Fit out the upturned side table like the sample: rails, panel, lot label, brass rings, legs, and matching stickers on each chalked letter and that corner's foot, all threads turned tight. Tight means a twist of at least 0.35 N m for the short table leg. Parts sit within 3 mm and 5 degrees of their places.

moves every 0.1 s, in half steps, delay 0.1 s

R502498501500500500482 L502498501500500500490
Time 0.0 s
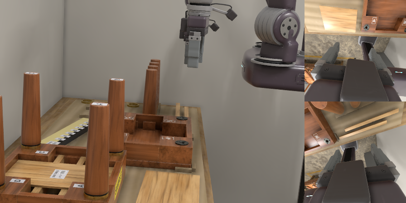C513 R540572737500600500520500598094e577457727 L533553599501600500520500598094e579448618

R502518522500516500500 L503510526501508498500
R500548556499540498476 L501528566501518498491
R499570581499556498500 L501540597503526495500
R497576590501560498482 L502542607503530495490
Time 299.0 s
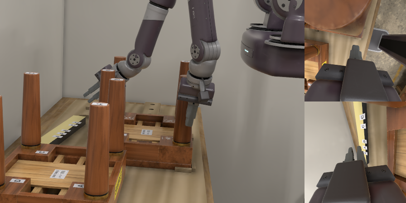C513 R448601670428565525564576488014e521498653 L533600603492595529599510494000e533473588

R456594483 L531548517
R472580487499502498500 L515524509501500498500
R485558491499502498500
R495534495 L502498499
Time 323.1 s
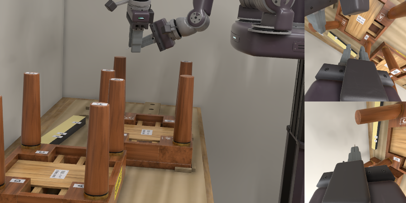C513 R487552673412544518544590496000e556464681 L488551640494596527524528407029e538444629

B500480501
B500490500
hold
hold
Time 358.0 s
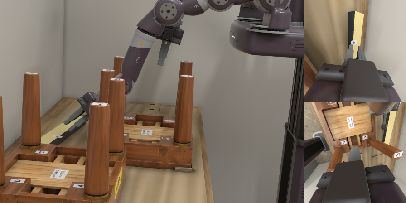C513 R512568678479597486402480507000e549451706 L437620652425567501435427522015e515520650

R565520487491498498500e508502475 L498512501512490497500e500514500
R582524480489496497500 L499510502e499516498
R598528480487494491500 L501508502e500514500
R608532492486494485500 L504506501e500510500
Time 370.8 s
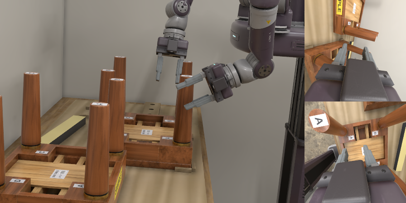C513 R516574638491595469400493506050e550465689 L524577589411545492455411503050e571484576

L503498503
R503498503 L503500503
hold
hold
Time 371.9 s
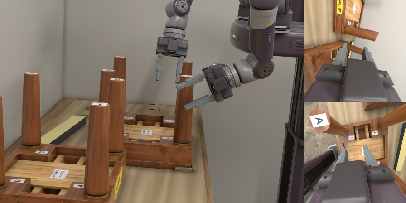C513 R516574639491595469400493506050e550465689 L524577590411545492455411503050e571485576

done
